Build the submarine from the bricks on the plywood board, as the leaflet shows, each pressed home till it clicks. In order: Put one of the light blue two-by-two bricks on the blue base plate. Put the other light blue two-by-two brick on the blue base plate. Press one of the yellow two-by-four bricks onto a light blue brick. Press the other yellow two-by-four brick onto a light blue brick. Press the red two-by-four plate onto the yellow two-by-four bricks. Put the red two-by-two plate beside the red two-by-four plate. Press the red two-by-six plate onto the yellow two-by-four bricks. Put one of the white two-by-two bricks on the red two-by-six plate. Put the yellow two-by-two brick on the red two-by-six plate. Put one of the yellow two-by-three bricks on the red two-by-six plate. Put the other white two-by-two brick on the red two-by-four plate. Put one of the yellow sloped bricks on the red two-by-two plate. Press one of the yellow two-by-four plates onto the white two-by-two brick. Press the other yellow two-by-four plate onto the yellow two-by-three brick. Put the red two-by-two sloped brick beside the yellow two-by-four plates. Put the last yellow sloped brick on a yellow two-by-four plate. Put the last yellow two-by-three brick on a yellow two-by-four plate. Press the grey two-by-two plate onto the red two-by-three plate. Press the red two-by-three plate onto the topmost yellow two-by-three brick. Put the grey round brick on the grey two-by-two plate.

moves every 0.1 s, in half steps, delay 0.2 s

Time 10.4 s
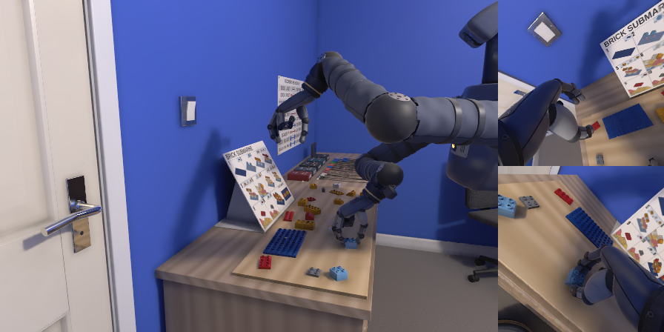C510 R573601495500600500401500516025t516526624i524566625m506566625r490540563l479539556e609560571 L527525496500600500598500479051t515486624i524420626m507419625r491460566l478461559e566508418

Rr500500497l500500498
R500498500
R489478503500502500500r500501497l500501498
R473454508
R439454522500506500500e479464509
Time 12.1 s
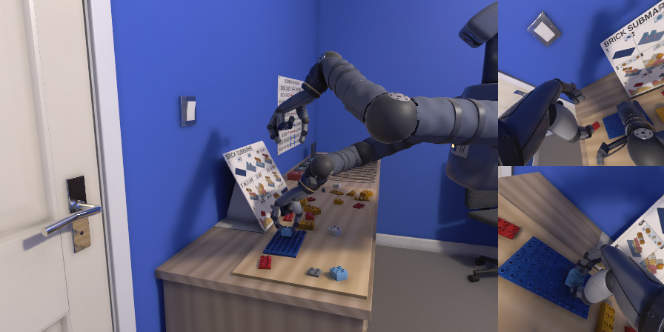C510 R527597511500600500405500531025t516525624i525565625m506566625r490543556l478542551e601549568 L527526496500600500598500479051t515486624i524420626m507419625r491460566l478461559e566508418

R504502502
R508504502500502500500
R508508502
R502510501
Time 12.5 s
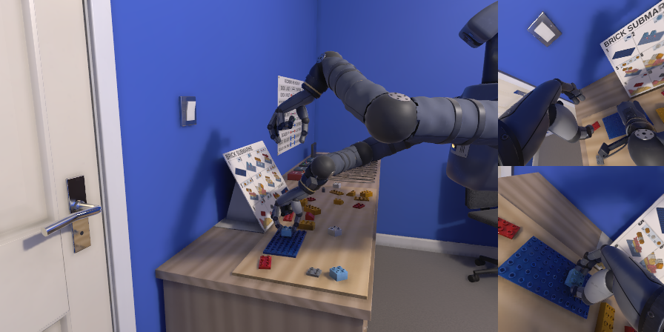C510 R528597511500600500405500531025t516525624i525565625m506566625r490543556l478542551e601549569 L527526496500600500598500479051t515486624i524420626m507419625r491460566l478461559e566508418

R498508499
R495504497i496479492m500482492
R496504503
R499502506
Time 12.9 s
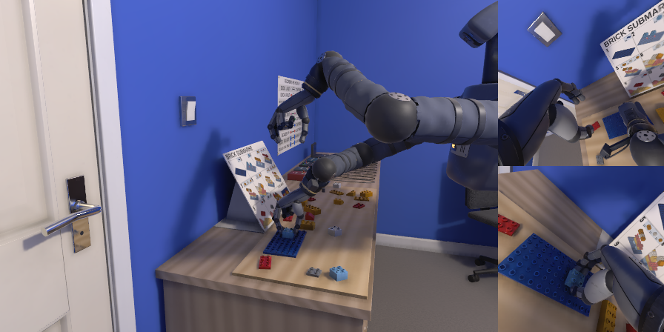C510 R528599511500600500405500531025t516525624i525565625m505566625r490543556l478542551e601550568 L528525496500600500598500479051t515486624i524420626m507419625r491460566l478461559e566508418

R502504505
R505504503
R505502498
R503504495
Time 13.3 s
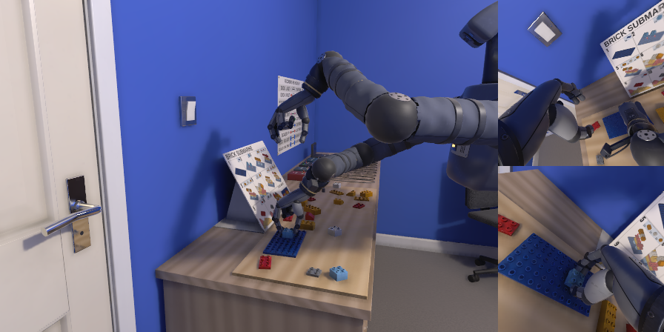C510 R528599512500600500405500531025t516525624i523565625m507566625r490543556l478542551e602550569 L527526496500600500598500479051t515486624i524420626m507419625r491460566l478461559e566508418

R500504496
R498504499
R500514500
R500526500
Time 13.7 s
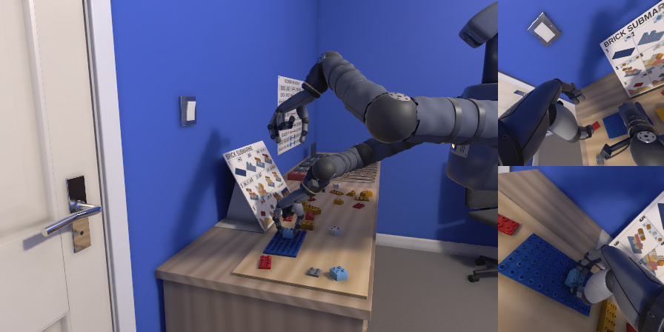C510 R529599512500600500405500532025t516525624i523565625m507566625r490543556l478542551e601550569 L528525497500600500598500479051t515486624i524420626m507419625r491460566l478461559e566508418

R500528500
hold
hold
R500510500t503531489i498484495m499486494 Lm500501500
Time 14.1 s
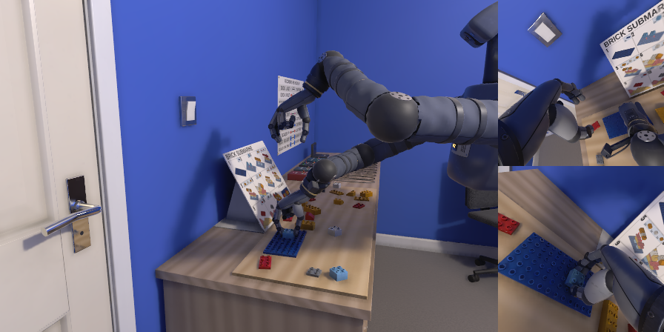C510 R529600512499600500405499531025t515525624i523565625m507565625r490543556l478542551e602551568 L528525497500600500598500479051t515486624i524420626m507419625r491460566l478461559e566508418

R500500500t501513497i499494498m500494498
R500498500t500499500i500501500m500501500
R501494503t500498500i500502500m500502500 L501502498
R505476512t500497500i500503500m500503500e500486518 L510520485
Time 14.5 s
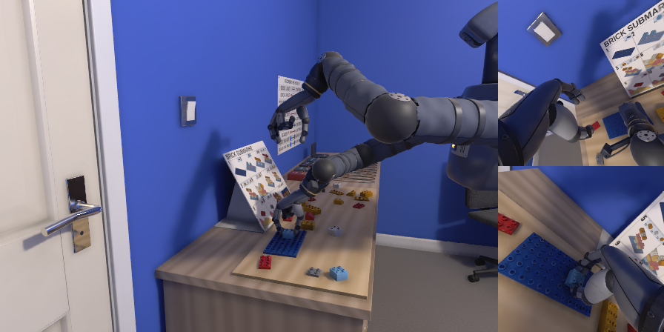C510 R528600512500600500405500531027t515524624i523566625m507566625r490543556l478542551e602551569 L527526496500600500598500479051t515486624i524420626m507420625r491460566l478461559e566508418

R513458527500496500500t500497500i500504500m500504500e504478539 L517542468500498500500
R527460560500480500500t500490499i500510500m500511500r500500503l500499503e526480579 L525564452500490500500
R543474590500464500500t500491500i500511500m500511500r500499504e554482617 L532578440500482500500
R549486608498456499500t500494500r500498507l501497504e575480628 L535586437500476500500
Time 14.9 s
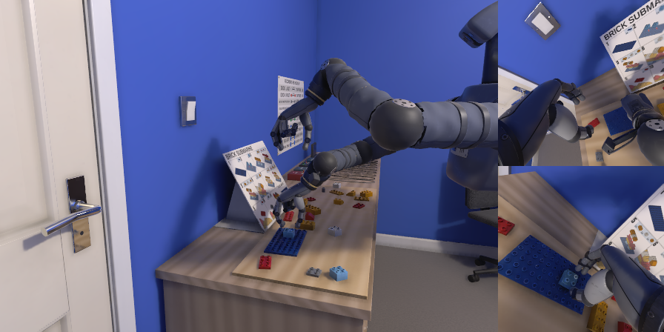C510 R531593518500600500403500525037t515519624i523571625m507572625r490543556l478541552e604547578 L531534490500600500598500482051t515486624i524420626m507420625r491460566l478460559e568513410

R552492611498452499500r500499504l501499504e588474621 L535588437500472500500
R551496609500450500500r500500503l501499504e594468609 L535588435498472499500
R551498609500450500500r500500502e597462594 L534588432498472499500
R551498609498450499500t500501500r500500502e597458581 L536590433500472500500
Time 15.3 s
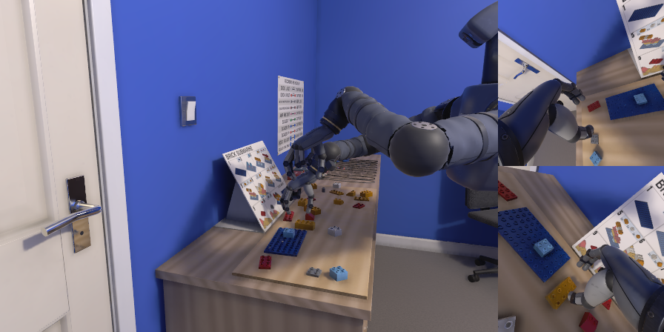C510 R542591542500600500400500491052t515513624i523580625m507580625r490542563l479539557e622542604 L538553476500600500600500502051t515486624i524420626m507420625r491460566l478460559e574523398

R551498609498452499500l500500502e591454567 L537590434500472500500
R549502608498454499500r500499501e584460551 L535588435498472499500
R545508603500460500500r500499501l500500501 L532588435499472497500
R532518576500476500500r500499501 L532590440501476498500
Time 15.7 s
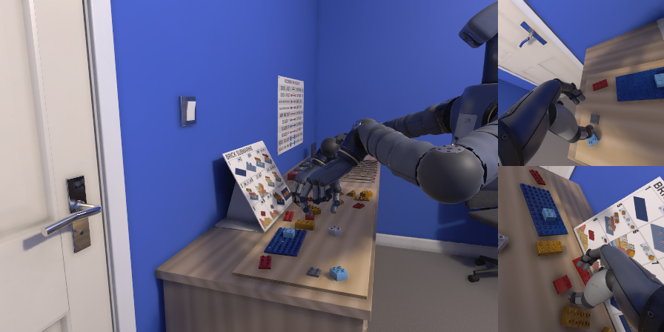C510 R554591565500600500410500456051t515514624i523580625m507580625r490541565l479539559e642533619 L546573461499600500597501523051t515486624i524420626m507420625r491460566l478460559e582531387

R519526546r500499501 L529586445500480500500
R509520521 L522572459
R503508506 L512554477500496500500
L505530491e507502495
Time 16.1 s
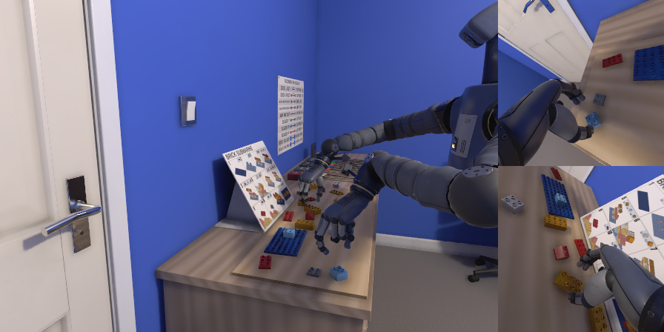C510 R559595577500600500415499447051t515514624i523580625m507580625r490540566l479539560e650531622 L552591450500600500593500537051t515486624i524420626m507420625r491460566l478460559e591538379

L501510498
R500500500
hold
L500502500t500496500i500505500m500504500
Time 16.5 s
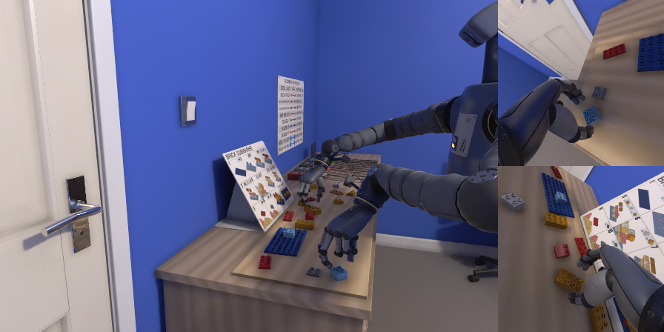C510 R559595577500600500415500447051t515514624i523580625m507580625r490540566l479539560e650531622 L553595449500600500593500537051t515486624i524420626m507420625r491460566l478460559e592538379

L500518500500502500500t500495500m500505500
L499532502i500505500m500505500
L500530500497502501500t500496500i500506500m500505500
L502522501t500496500i500506500m500505500
L500512500500500500500t500496500i500506500m500505500
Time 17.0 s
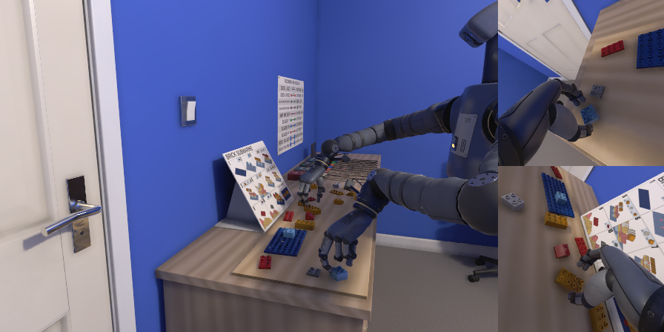C510 R559595577500600500415500447051t515514624i523580625m507580625r490540566l479539560e650531622 L552599449500600500593500536042t515482624i524425626m506425625r491460566l478460559e592540379

Lt500496500i500506500m500505500
Lt500496500i500506500m500505500
Lt500496500i500506500m500505500
Lt500501500i500501500m500505500
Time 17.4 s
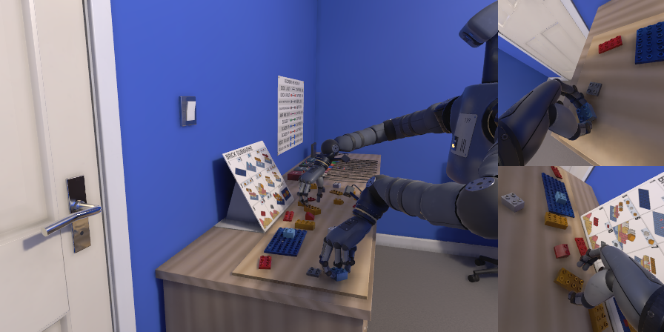C510 R559595577500600500415500447051t515514624i523580625m507580625r490540566l479539560e650531622 L553601449500600499593500536031t515478624i524432626m506431625r491460566l478460559e592541379

Lt500492499i499505499m500503499r500500499
Lt502477493i498512496m499509496r500500497l501500498
Lt504462486i497518493m499514493
Lt504461484i497520492m499517492r500500497l501500497
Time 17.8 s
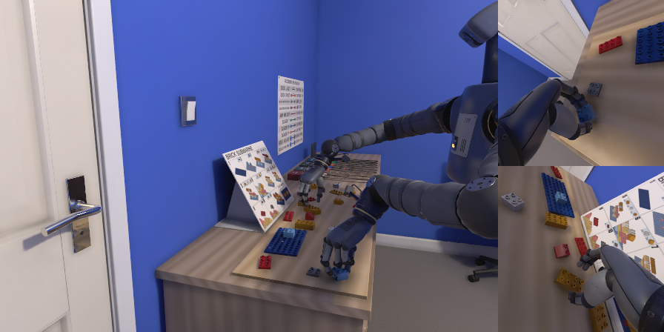C510 R559595577500600500415500447051t515514624i523580625m507580625r490540566l479539560e650531622 L552601449500600499593500536028t515478625i524435626m507434626r491460566l478460559e592541379

Lt504461484i497522492m499518492r499500497
R500502500t500504500i500496500m500496500 L499496502l500500498
R503518499t500505500i500495500 L495476509r500500497l500500498
R503534499m500495500 L489456521500506500500r500500497l500500498
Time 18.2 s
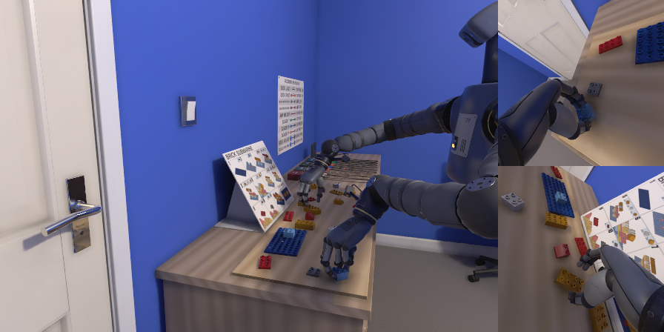C510 R559595577500600500415500447051t515514624i523580625m507580625r490540566l479539560e650531622 L552601449500600499593500536025t515475624i523435626m506435625r490460562l479460556e592541380

R502534501t500504500i500495500m500495500 L470458552500522500500
R500522500t500504500i500495500m500495500 L452470581500536500500r500499497l500499498e456490545
R500512500t500504500i500495500m500495500 L442482596500542500500
Rt500504500i500495500m500496500 L439490599500544500500
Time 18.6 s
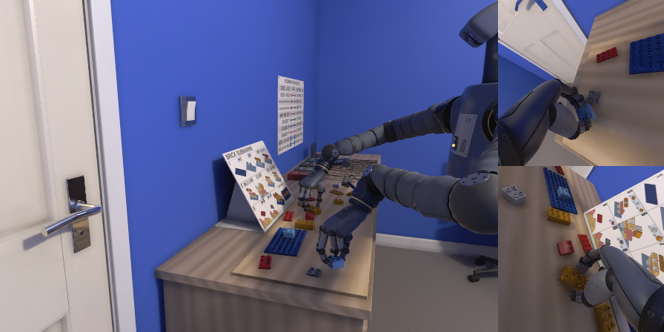C510 R559601577500600500415500447039t515519624i523573625m507574625r490540566l479539560e649533621 L548594457500600500597500526025t515475624i523435626m505435625r490460559l479460554e586539386

Rt499504500i500495500m500496500 L440494600500546500500r500499498l500499498
Rt499504500i500495500m500496500 L440498600502546501500
Rt500501500i500495500m500496500 L441504598502544501500e466496568
Rt500502500i500499500m499500500 L443512590502540501500r499498499e471494564
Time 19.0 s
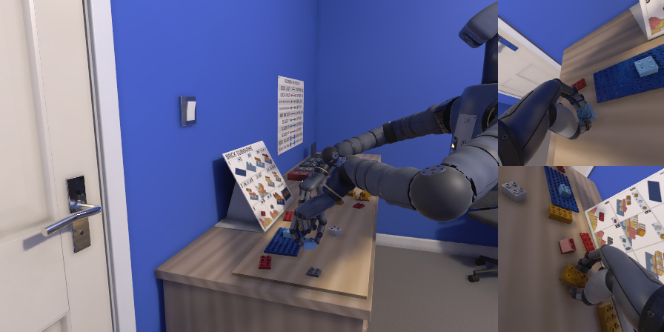C510 R559602577500600500415500447030t515523625i523568626m507569625r490540566l479539560e649534621 L535591479500600499600500492025t515475624i523435626m505435625r490459557l478459552e577539400

Rt502517496i499493498m499494498r500500499l500500499 L459524564502526501500
Rt503532489i498487495m499488495r500500497l501500497 L479532536
Rt504540483i498481493m499483492 L493526512
Rt504537484m499482492r500500497 L499510502
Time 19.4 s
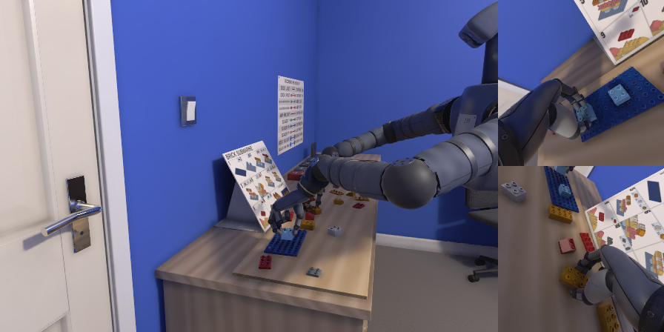C510 R559602577500600500415500447027t515525625i523566626m506567625r490540565l479539559e649534621 L524595495500600499595499469025t515475624i523435626m505435625r490457556l478458551e572539411

Rt504537484i498479492m499481491r500500497l501500497
Rm500481492
Rr500500497
Rr500500497l500500498 L501502503500502500500
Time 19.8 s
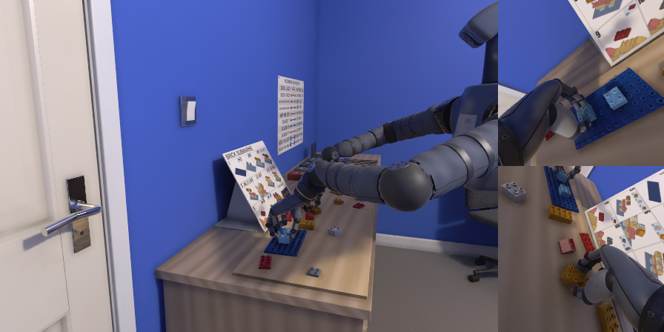C510 R559602577500600500415500447025t515526624i524566625m505567625r490540562l479539556e649534621 L524597496500600500595500469025t515475624i523435626m505435625r490457556l478458551e573540412

L501504507500504500500
L502508505500504500500
Rr500501498l500501498 L501512503t503462484
L499508502
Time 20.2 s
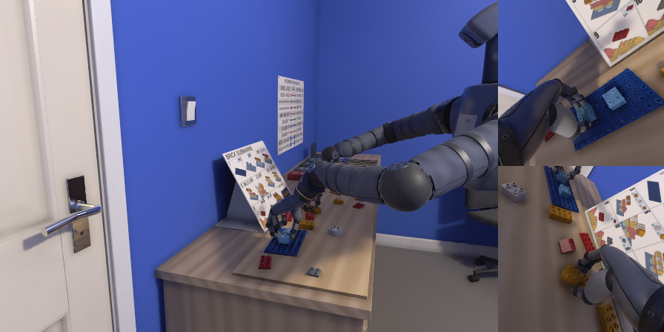C510 R559602577500600500415500447025t515526624i524566625m507567625r491540559l479539553e649534621 L524598497500600500594500467025t515475624i523435626m505435625r490457556l478458551e573540412

L498504504
Rr499501499l500501499 L496502500
L496502495
L498502495
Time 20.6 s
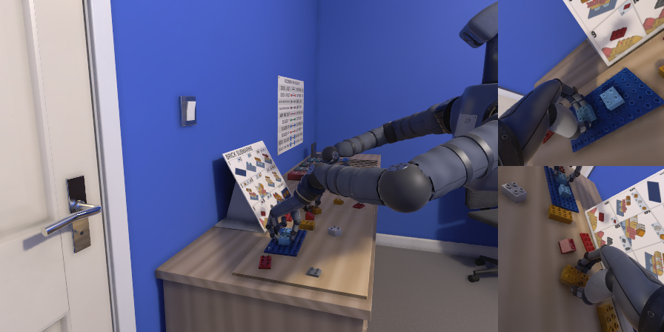C510 R559602577500600500415500447025t515526624i524566625m507567625r491540557l479540552e649534621 L524599498500600500594500467025t515475624i523435626m505435625r490457556l478458551e573541413

Rr500502499l500501500 L506502494
L507502499
L506502506
L502504505
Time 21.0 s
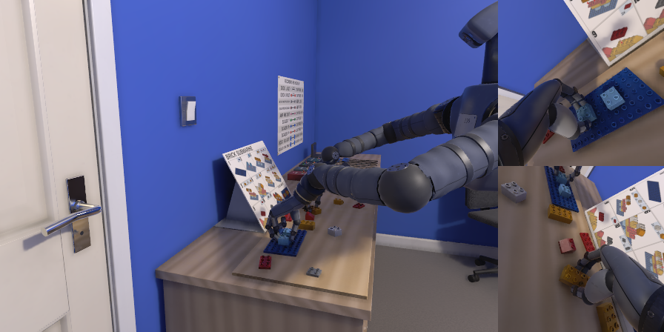C510 R559602577500600500415500447025t515526624i524566625m507567625r490542556l478541551e649534621 L524599497500600500594500467025t515475624i523435626m505435625r490457556l478458551e573541412

L499506502
L500516500
L500526500
L500524500
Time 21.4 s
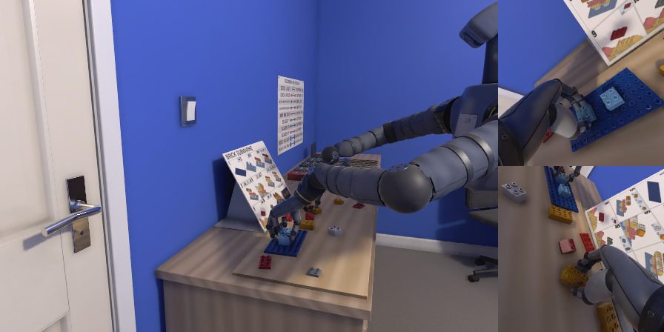C510 R559602577500600500415500447025t515526624i524566625m507567625r490543556l478542551e649534621 L524599497499600500594500467025t514475624i523435626m505435625r490457556l478458551e573542412

Lt505461484
L499520502
hold
Rt505538484 L500518500t503470490i499516495m500513495
L500508500t501489498i500505499m500505499
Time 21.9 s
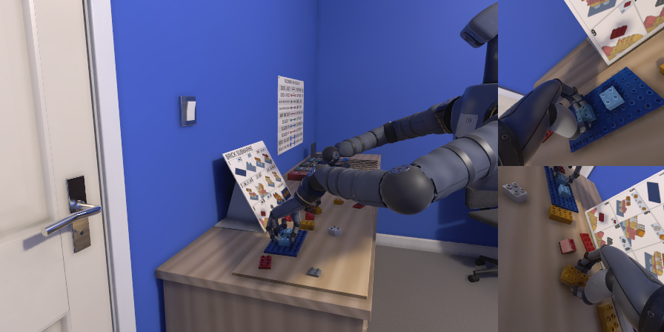C510 R559601577499600500415500447025t515526624i524566625m507567625r490543556l478542551e649534621 L524600497499600500594501467025t514476624i522436626m505436625r490457556l478458551e573542413

L502500501t500501500i500499500m500499500
L501498503t500502500i499498500m500498500
L503494504t500503500i499497500m500497500
L506476510500506500500t500503500i500496500m500496500
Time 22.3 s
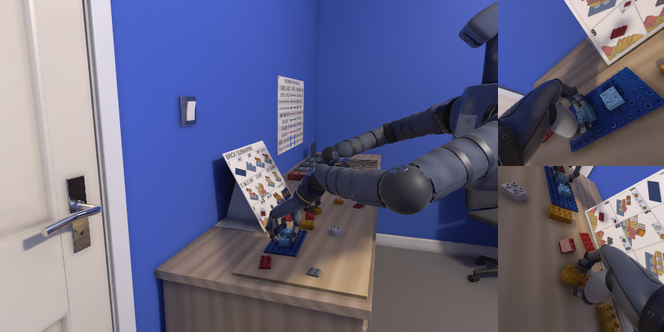C510 R559602577500600500415500447025t515526624i524566625m507567625r490543556l478542551e649534621 L524600497500600500594500467029t514478624i523434626m505434625r490457556l478458551e573542412

L510460519500516500500t500509500i500488500m500488500r500502504l500501504e491474500
L517464532500536500500i501488500r500501504l500501503e492474498
L523476542500556500500t501506500m501491500r500502507l501502506e494478499
L528486546500566500500t501501500i501497499r500500504l501500503e493480505
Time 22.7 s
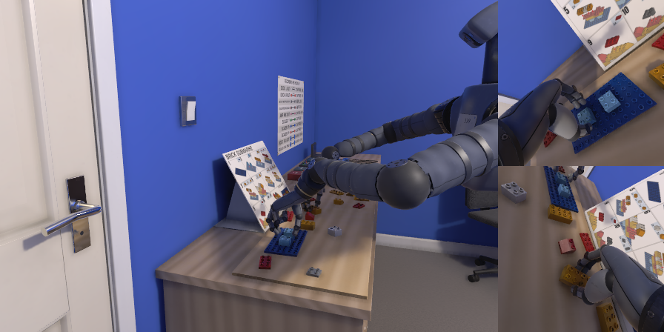C510 R559602577500600500415500447025t515526624i524566625m507567625r490543556l478542551e649534621 L526594501500600500589500454046t514485625i522424626m505424625r490458559l478459553e572538413

L528490549500568500500r500500504l500500503e491482513
L530494550500568500500r500500502l500500502e491488522
L529494552503568499500r500500502e490492531
L529496552503568499500e491496538
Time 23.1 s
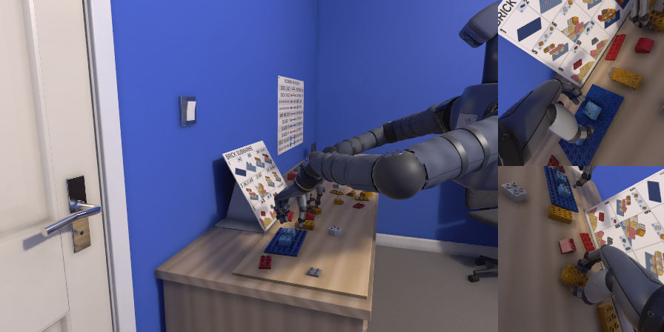C510 R559602577500600500415500447025t515526624i524566625m507567625r490543556l478542551e649534621 L532591512500600499555499417051t515486624i523421625m506420625r490459563l478460557e570534416

Rt506538484i496479493 L530496550500568500500r500500502l501500501
L528498549500570500500
L527500551500570500500r500501501
L530502550500568500500l500501501
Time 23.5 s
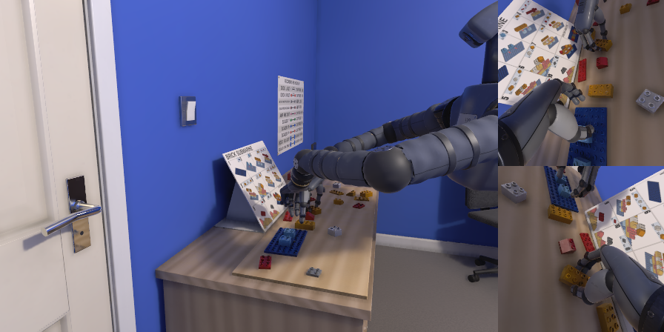C510 R559602577500600500415500447025t516526624i523566625m507566625r490543556l478542551e649534621 L539591523500600499507499400051t515486624i523421625m506420625r490459565l479460559e568534426

L529506547500562500500
L524518540500542500500
L518526530502520501500
L510518515502508501500
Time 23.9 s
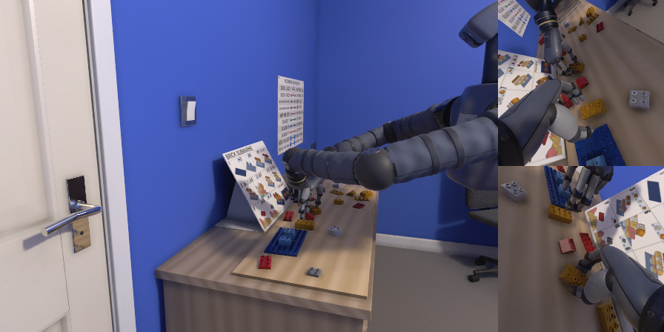C510 R559602577500600500415500447025t517526624i523566626m507566625r490543556l478542551e649534621 L545593533500600500465500407051t515486624i523421625m506420625r490460566l478461560e569538442

Rt503538483 L503506504500502500500
hold
hold
L498518499500502500500t500496500i500504500m500504500
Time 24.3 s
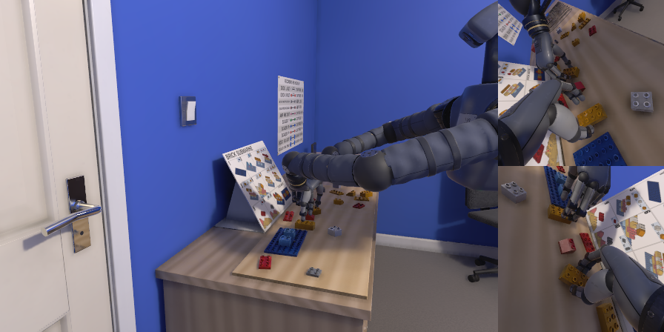C510 R559602577500600500415500447025t517526624i523566626m507566625r490543556l478542551e649534621 L546595535500600500461500408051t515486624i523421625m506420625r490460566l478461560e570539445

Rt502538484 L496534498500504500500t500495500i500505500m500505500
L498534499t500495500m500505500
L498522499t500495500i500504500m500505500
Lt500496500i500504500m500505500
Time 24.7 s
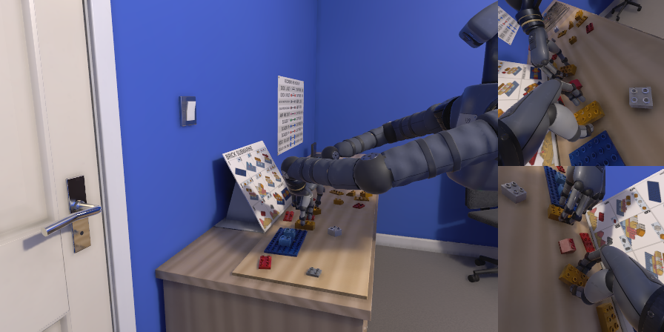C510 R559602577500600500415500447025t517526624i523566626m507566625r490543556l478542551e649534621 L546600535500600500460500408042t515482625i523425625m506425625r490460566l478461560e571542447

Lt500496500i500504500m500505500
Lt500496500i500504500m500505500
Rt502538483 L500500500t500496500i500504500m500505500
Lt500495500i500504500m500505500
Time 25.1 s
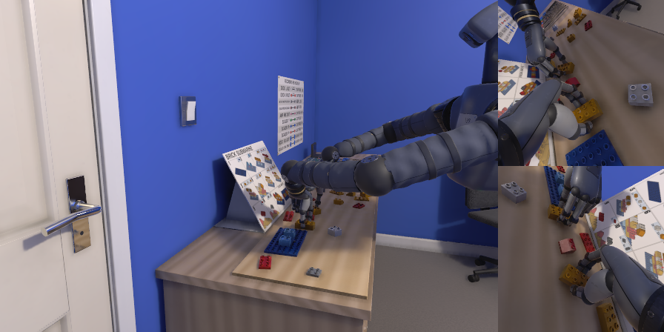C510 R559602577500600500415500447025t516526624i523566626m507566625r490543556l478542551e649534621 L546602535500600500460500408033t515478625i523429625m506430625r490460566l478461560e571542447

Lt499500500i500504500m501500500
Li500504500m500499500
Lt501485496i499505498m500507497r500500499l501499499
Lt503469490i499511497m499514495r500500497l501500497
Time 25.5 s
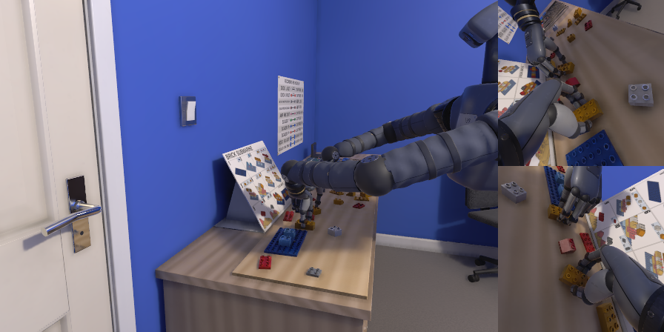C510 R559602577500600500415500447025t516526624i523566626m507566625r490543556l478542551e649534621 L546602535500600500460500408030t515477625i524433625m507432626r490460566l478461560e571542447

Lt505459483i498517494m499519492
Rt502538484 Lt504462484i498518494m499519492r500500497l501500497
Li497519494m499520492r500500497l501499497
hold
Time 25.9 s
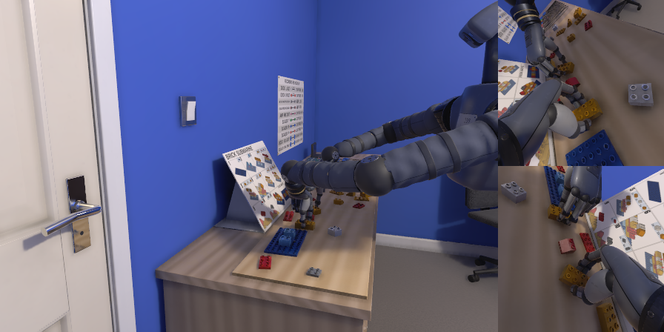C510 R559602577500600500415500447025t515526624i522566626m507566625r490543556l478542551e649534621 L546602535500600500460500408025t515473624i524433625m507433625r490460563l479461557e571542447

Lm499520491r500500497l500500498
Li498519493r500499497l500500498
L500498500
L497478494500494500500e492486485
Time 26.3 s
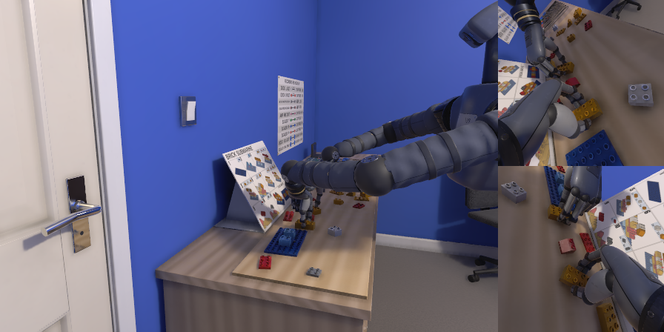C510 R559602577500600500415500447025t514526624i522566626m507566625r490543556l478542551e649534621 L546602535500600500460500408025t515473624i523433625m507433625r490460560l479460554e571542447

L494456486500486500500r500499498l500499498e486476466
L485456472500466500500e485472438
L479466459500444500500
L474476450500434500500r500499499l500499499
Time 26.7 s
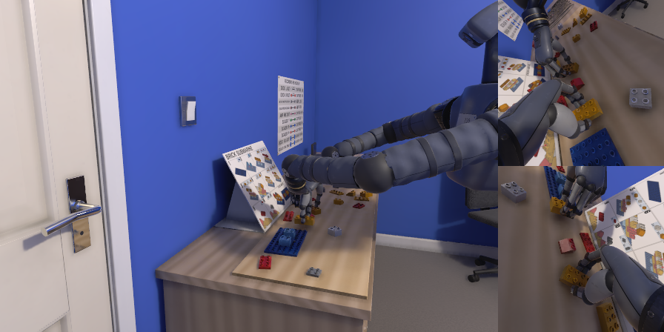C510 R559602577500600500415500447025t514526624i522566626m507566625r490543556l478542551e649534621 L544595532500600500472500404025t515473624i523433625m507433625r490458557l479460552e569538440

L473482449502432501500
L472486447503430499500
L472488447501430498500
L472490447501430498500
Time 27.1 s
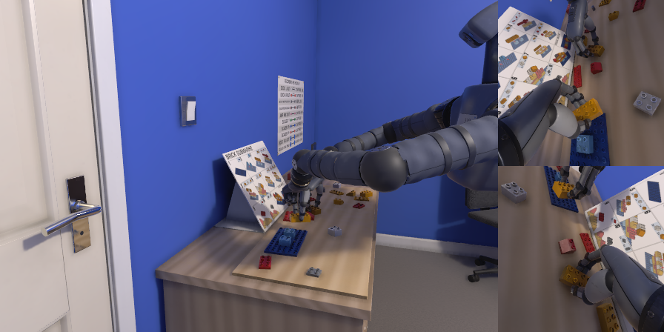C510 R559602577500600500415500447025t514526624i522566626m507566625r490543556l478542551e649534621 L538591521499600500523500403025t515473624i523433625m507433625r490458556l478459551e568533422

L471492448500430500500
L471494448498430499500
L472494447498430499500e506502480
L472498447500432500500e505504487
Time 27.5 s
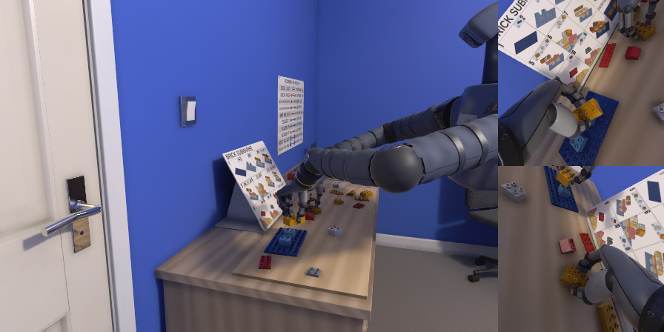C510 R559602577500600500415500447025t514526624i522566626m507566625r490543556l478542551e649534621 L531589509500600500568500427025t515473624i523433625m507433625r490458556l478459551e570532414

L471502448500434500500e504506493
L477516458500454500500e505512496
L484528471500478500500e506512494
L491524482498492499500
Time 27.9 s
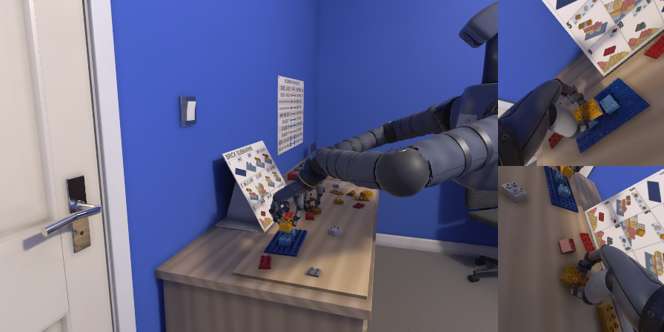C510 R559602577500600500415500447025t514526624i522566626m507566625r490543556l478542551e649534621 L526589499499600501593501464025t515473624i523433625m507433625r490458556l478459551e571534411

hold
hold
hold
L501502503500498500500
L501506503
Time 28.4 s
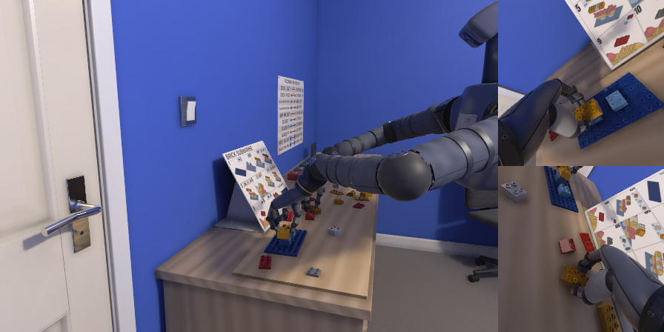C510 R559602577500600500415500447025t514526624i522566626m507566625r490543556l478542551e649533621 L524593496500600500594500467025t515473624i523433625m507433625r490458556l478459551e571535411

L499510502
L499512502
L500508504
L500504504
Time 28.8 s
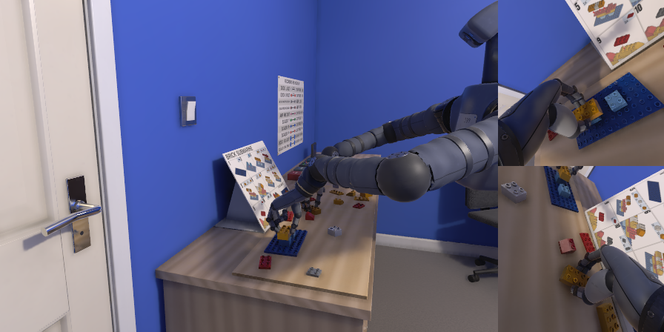C510 R559602577500600500415500447025t514526624i522566626m507566625r490543556l478542551e649533621 L524594497500600500595500468025t515473624i523433625m507433625r490458556l478459551e571536411

L497504501
L497504496t505462484i499518494r499499499
L501504494
L507504495
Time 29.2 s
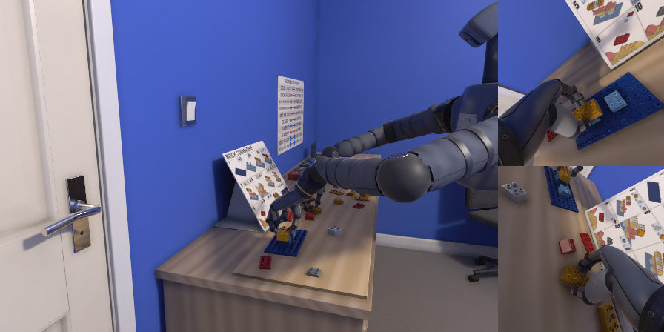C510 R559602577500600500415500447025t514526624i522566626m507566625r490543556l478542551e649533621 L524594497500600500595500468025t515474624i523434625m507433625r490458556l478459551e571536412

L507504499
L504504505
L503504504
L499506502
